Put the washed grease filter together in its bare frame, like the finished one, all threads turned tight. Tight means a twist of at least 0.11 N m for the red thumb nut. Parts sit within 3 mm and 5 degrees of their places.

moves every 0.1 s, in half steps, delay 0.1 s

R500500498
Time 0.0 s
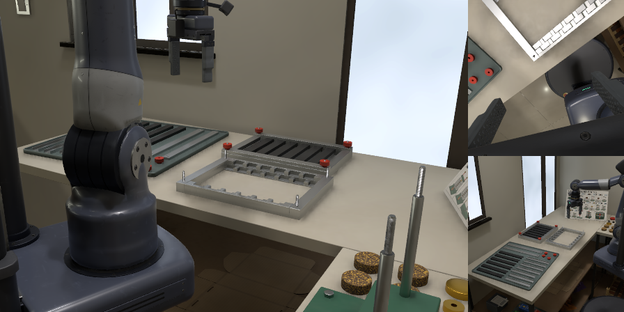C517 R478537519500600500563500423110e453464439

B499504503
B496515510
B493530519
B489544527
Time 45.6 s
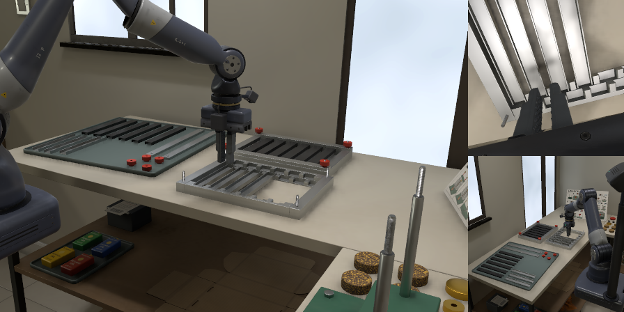C517 R493587529500600500588500452013e427482505

R405500555500498500500
R405498555
R405498553
R407500553
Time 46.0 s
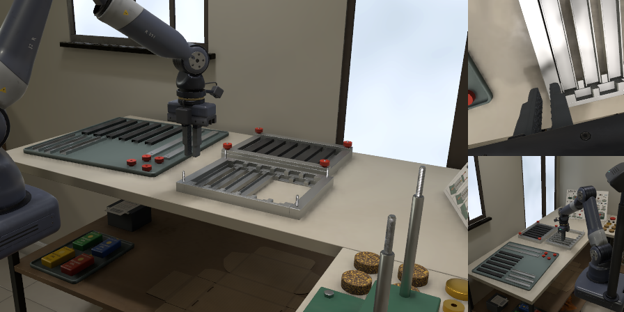C517 R470588542501600500588499453013e415476509

R405500555500498502500
R405498555
R407498555
R407498553502498500500
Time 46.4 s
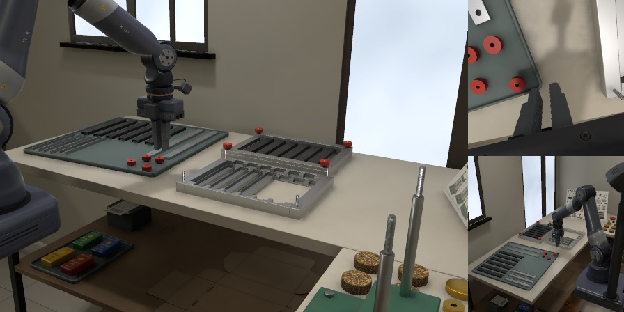C517 R450588554500600500588500453013e405472512

R407498553
R405500555500498502500
R407500555500498502500
R407500555
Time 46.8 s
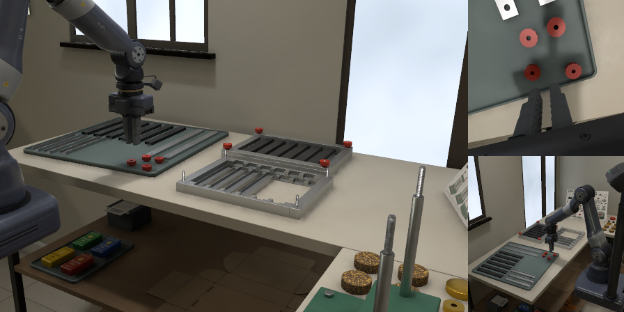C517 R429588566500600500589500455013e396471515

R407498553
R407498553500498500500
R407500555
R407500555502498502500
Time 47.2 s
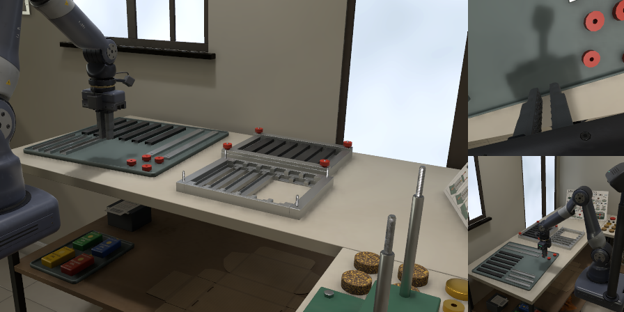C517 R411588576501600499590499456013e389471519

R409500555502498502500
R411500553
R415504549
R430508541
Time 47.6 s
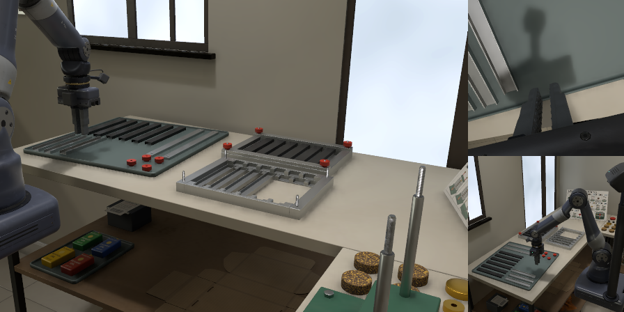C517 R392588588501600500590499456013e382473526

R452514529
R474514516
R490508506
hold
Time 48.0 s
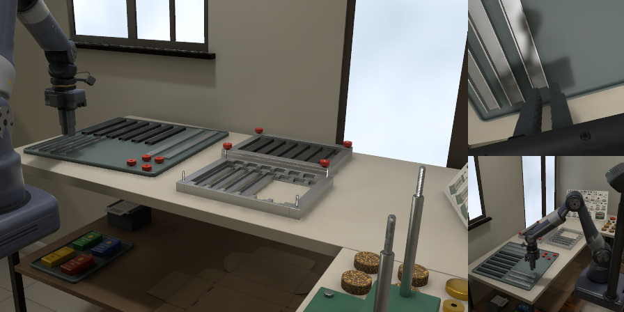C517 R384591592500600500590500456013e379475530

hold
R502498498
hold
R502498498
R504498496
hold
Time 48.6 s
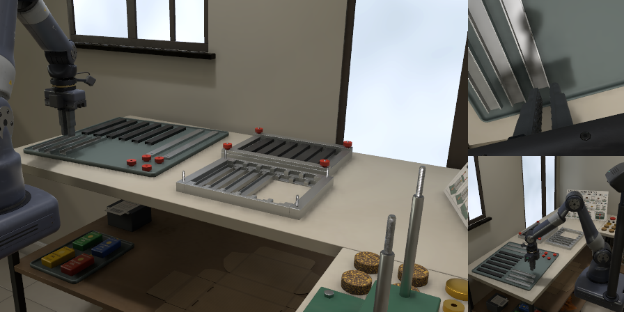C517 R385591592500600500590500456013e379475530

hold
hold
R510524514
R516548528
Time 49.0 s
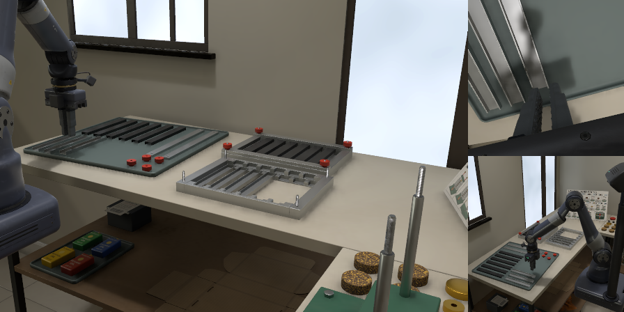C517 R385592593500600500590500456013e380476532

R512558522
R506550508
R502532500
R502514498
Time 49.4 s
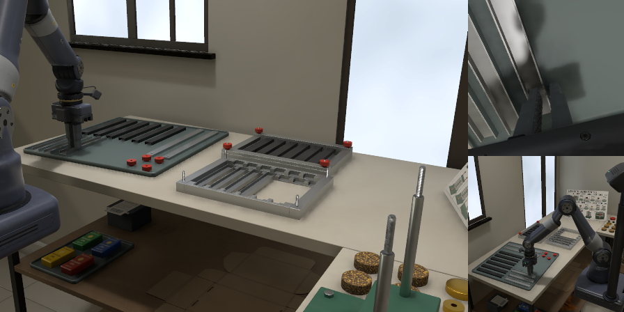C517 R387603597500600500590500456013e381482540

R500504498
R500500498
hold
R502498498500500500487
hold
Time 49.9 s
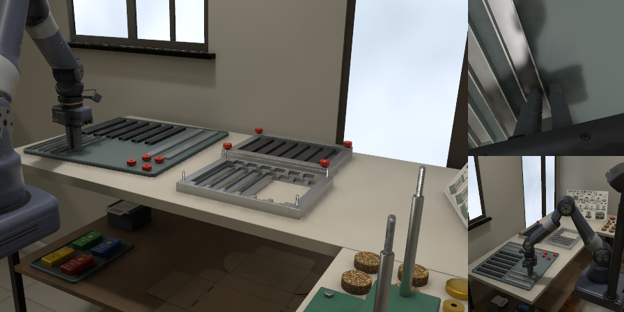C517 R387604597500600500590500456013e381482540

hold
R500498498
hold
hold
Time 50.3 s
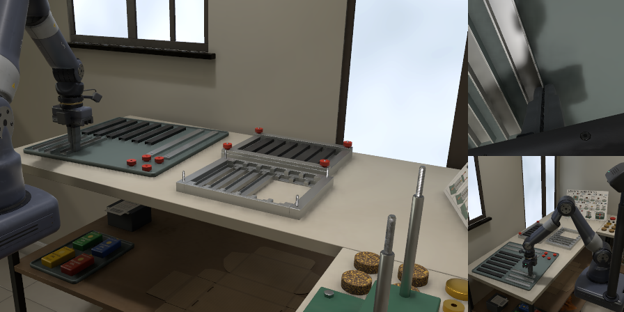C517 R387604596500600500590500456001e381482540

hold
R502476498
R506452494
R524432484
R544430470
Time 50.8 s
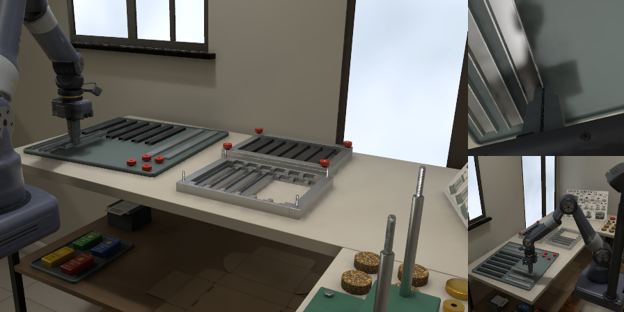C517 R389595595500600500590500456001e382478535

R566446457
R585472445
R593490439500502500500
R593496439
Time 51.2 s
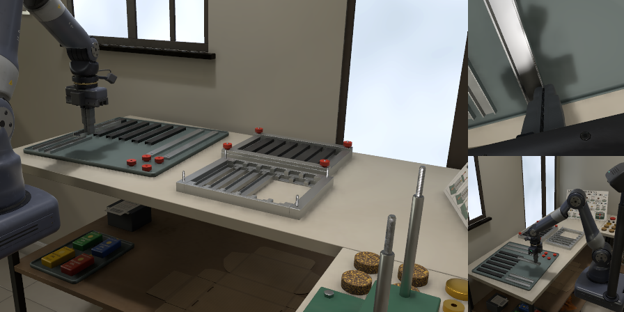C517 R406588585500600500590501456001e387473524

R593498439
R595498441
R593500439
R593500439500502500500
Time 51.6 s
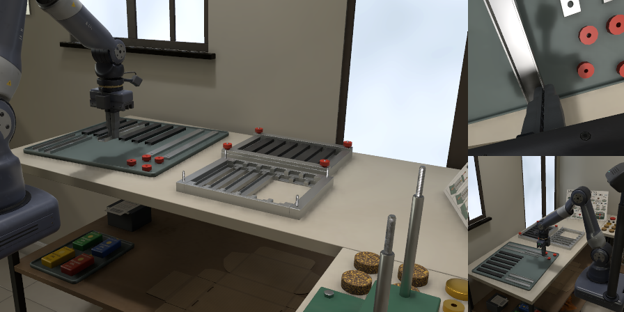C517 R426587572499600501590501456001e395472518

R593500441
R595500441498502498500
R595500441498502498500
R593500441
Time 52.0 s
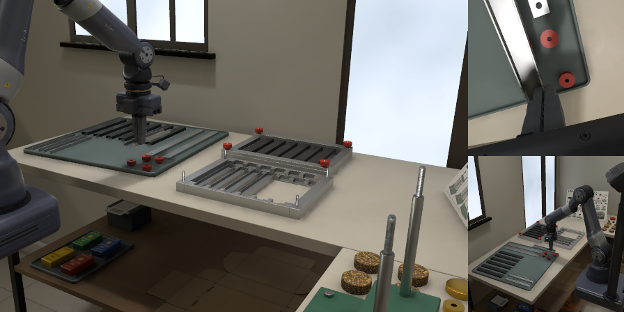C517 R446588560499600500589501454001e403473514

R593498441
R593498439500502498500
R593500441
R593500441500502500500
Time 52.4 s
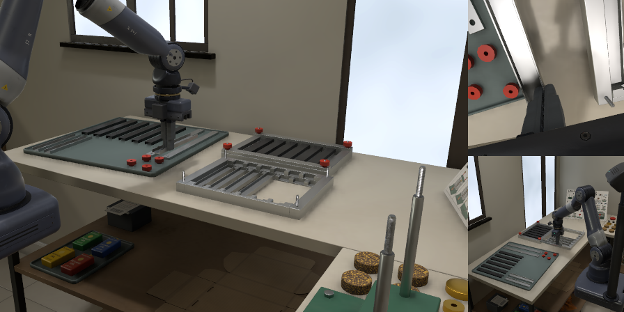C517 R467587547500600500588500453001e413475511

R591500441
R593500441
R593500441500502498500
R593498441
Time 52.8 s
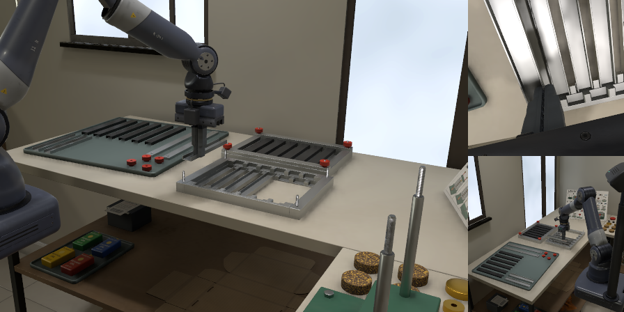C517 R487588534499600500588501452001e424480507

R593498441
R591500441
R593502441
R591504441500502500500
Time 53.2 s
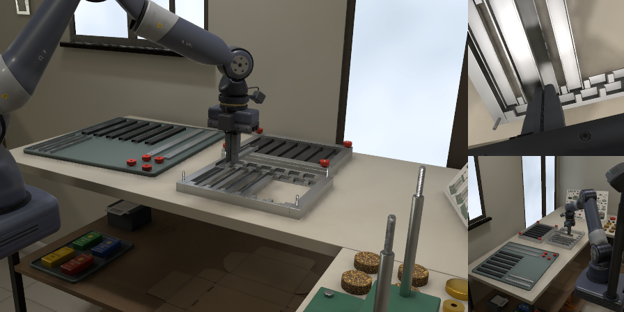C517 R510588520499600500588501452001e436489502

R581518447
R566534457
R540542472
R518538488
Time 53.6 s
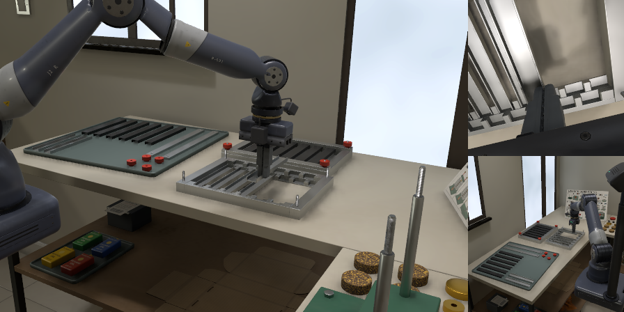C517 R522594513499600500587501451001e447500499

R504522498
hold
hold
R498498500500500498500
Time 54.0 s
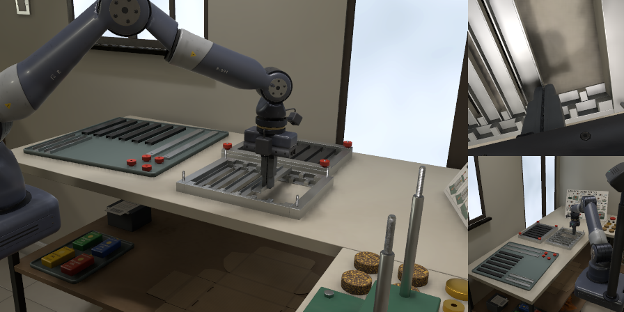C517 R523597513499600500587501451001e448501499

hold
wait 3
R496498500
R494498500
hold
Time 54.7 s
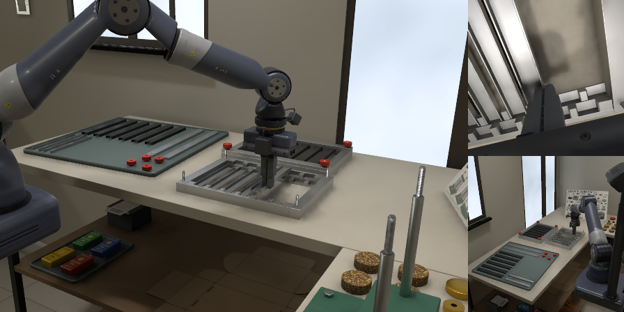C517 R522597513500600500587500451001e448501499

hold
hold
R498500500
R498504500
R498508500
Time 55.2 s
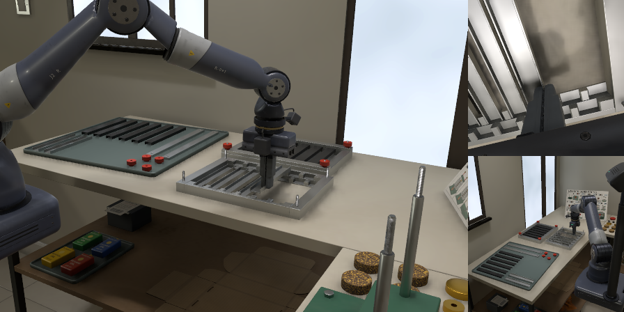C517 R522598513500600500587500451001e448501499

R498508500
R498510500
R498510500
R498510500
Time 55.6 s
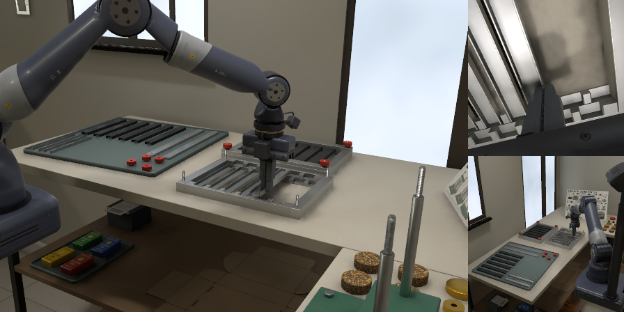C517 R522601513500600500587500451001e449502499

R498508498
R498510498
R498510500
R498510500
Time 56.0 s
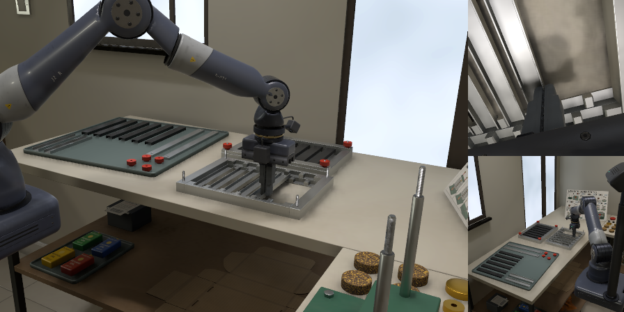C517 R522603513500600500587500451001e449503499

R498508500
R498506500
hold
hold
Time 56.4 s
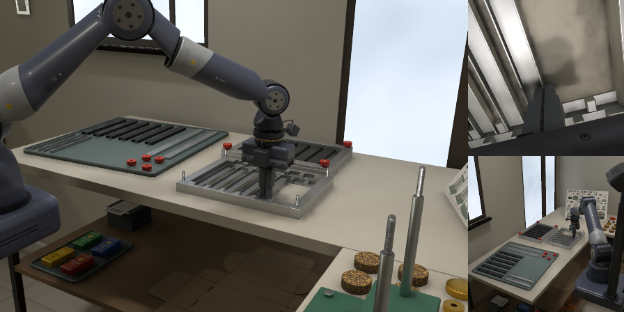C517 R522604513500600500587500451001e450503499

R500500500500500500510
R500500500500500500509
hold
hold
R496490500
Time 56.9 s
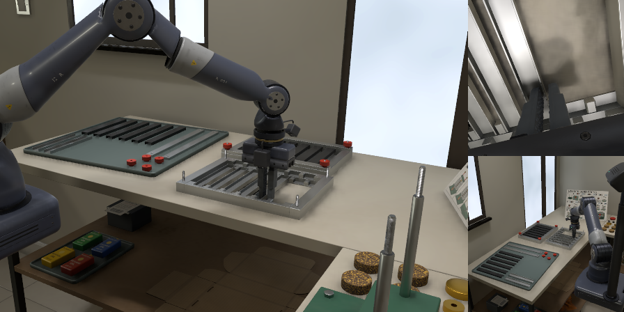C517 R522604513500600500587500451010e450504499

R496470500
R490448504
R476430514
R454430526500500500503
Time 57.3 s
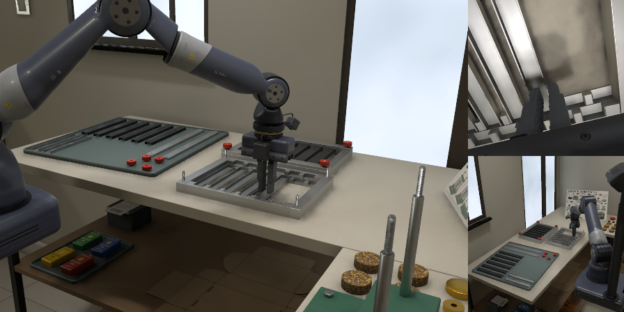C517 R521597513500600500587500451010e446498500

R430448537
R412472545
R405488551500498500500
R405496551
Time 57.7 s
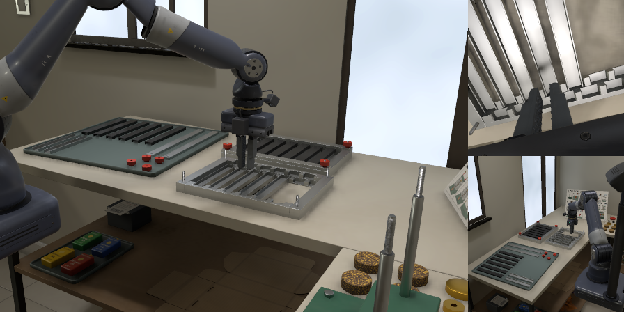C517 R505588522500600500587500452013e433486503

R405500551
R405498551
R405498551500498502500
R405498551
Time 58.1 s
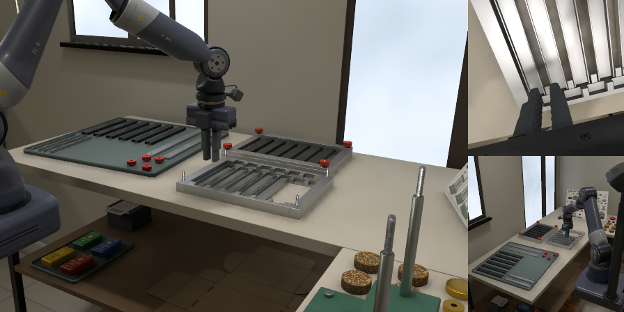C517 R482587534500600500588500453013e421478506

R405500551
R405500551500498500500
R405498549
R405498551
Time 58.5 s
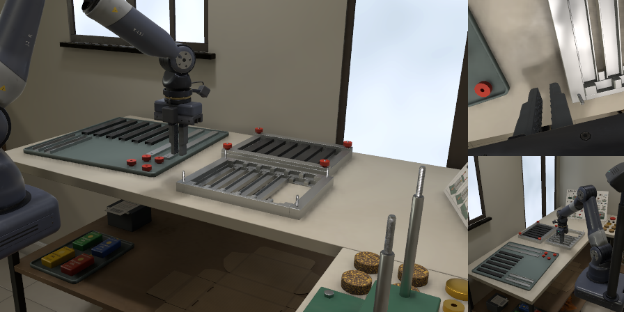C517 R461588545501600500589499454013e409473509

R405498551
R407500551502498500500
R407500549
R405498551500498502500
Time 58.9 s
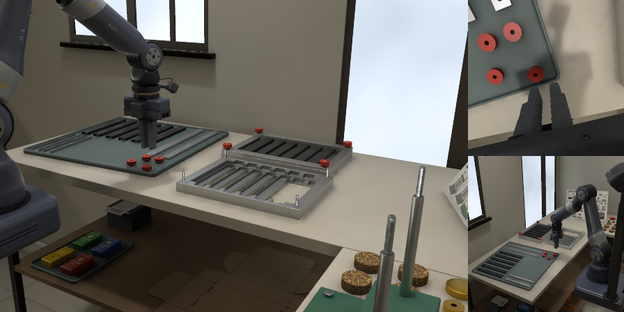C517 R441588556501600500589499454013e399471511

R407498551500498502500
R407500551
R407500551
R407498551500498500500
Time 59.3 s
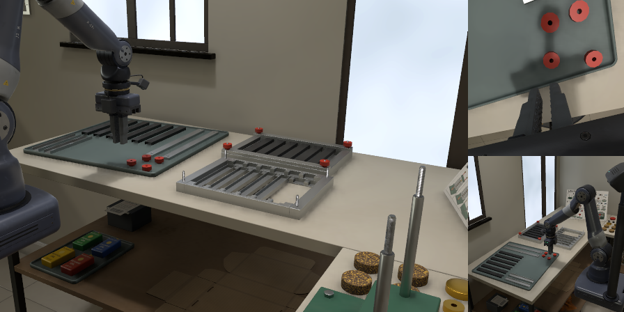C517 R420588567501600500589499455013e391470515

R407498551
R409500551502498502500
R409500551
R407500553
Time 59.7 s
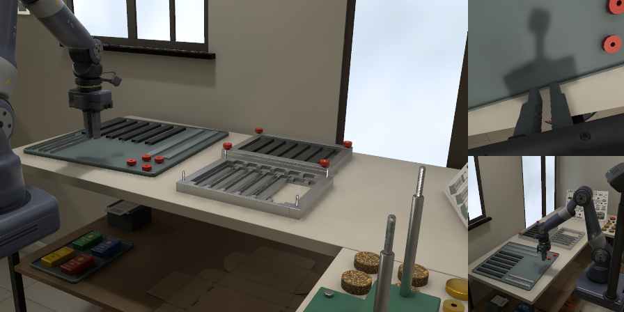C517 R400588578501600500590499456013e384470519

R405500553
R407500553500498500500
R409498551
R409500551
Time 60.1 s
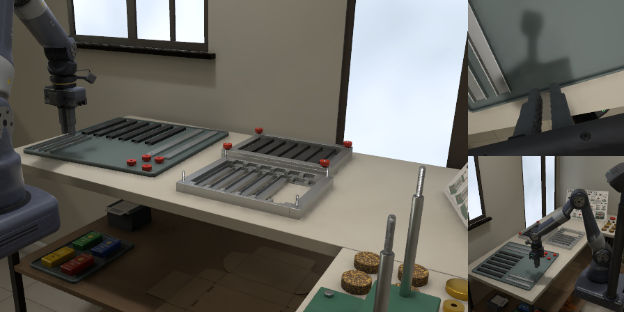C517 R382588588501600500590499457013e377473526

R416502547
R430508539
R450514525
R470516516
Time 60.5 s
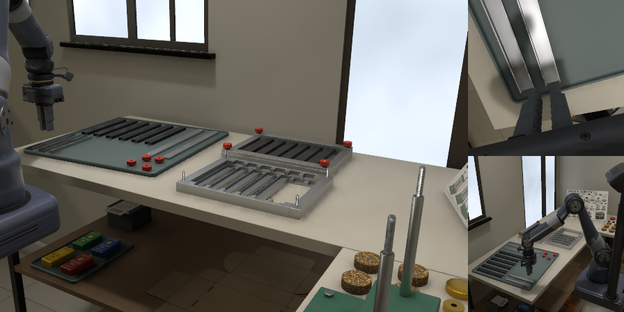C517 R364589598501600500590499457013e370477533

hold
hold
hold
hold
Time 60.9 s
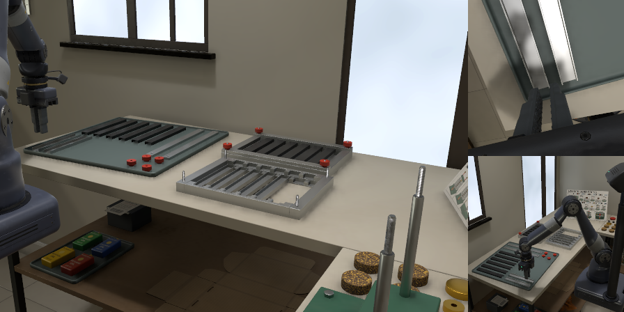C517 R362591599500600500590500457013e370478534

hold
hold
R504498496
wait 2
R502500498
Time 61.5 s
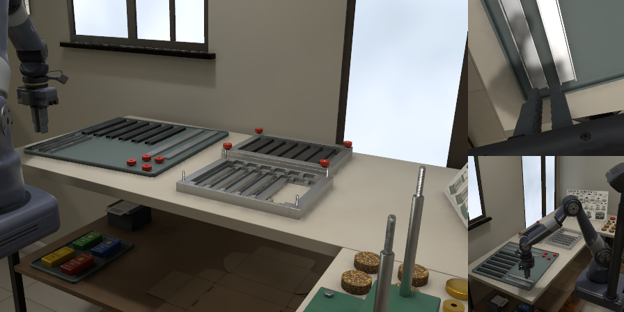C517 R363591599500600500590500457013e370478534

hold
R502500498
R506518510
R514542524
R512554524
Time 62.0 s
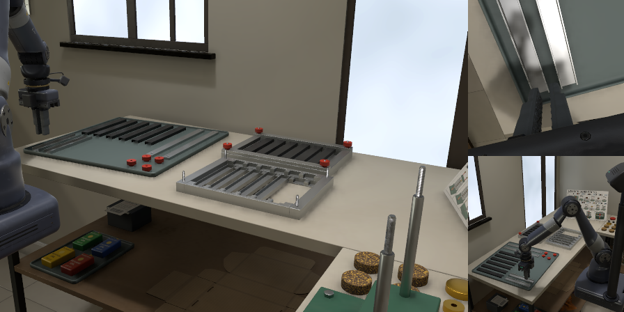C517 R364595601500600500590500457013e370481539

R506552510
R502536502
R502518498
hold
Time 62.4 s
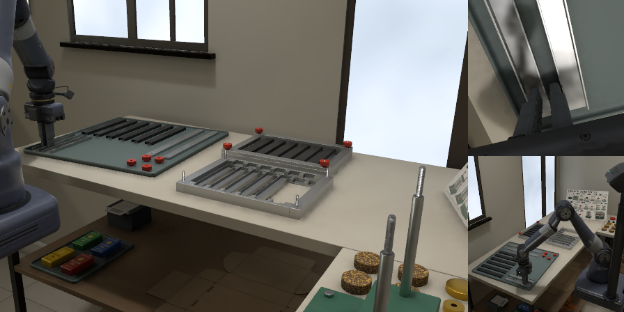C517 R365604603500600500590499457013e370485544

hold
R502498498500500500487
hold
hold
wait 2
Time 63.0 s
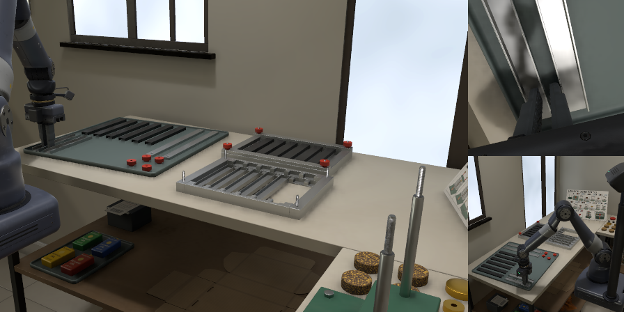C517 R365604603501600500590499457003e370485544

hold
hold
hold
R502476498
R506452494
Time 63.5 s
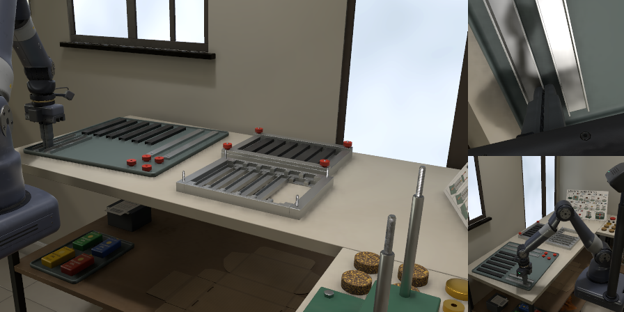C517 R365602603501600500590499457001e370484543

R522434484
R542430474
R566444461
R585470449
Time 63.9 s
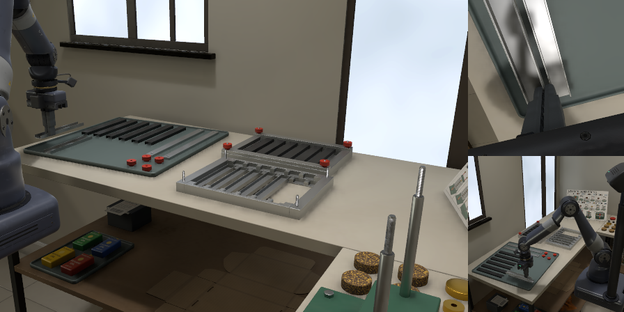C517 R371590599500600500590500457001e375477533

R593488443
R593496443500502500500
R593498443
R595500443
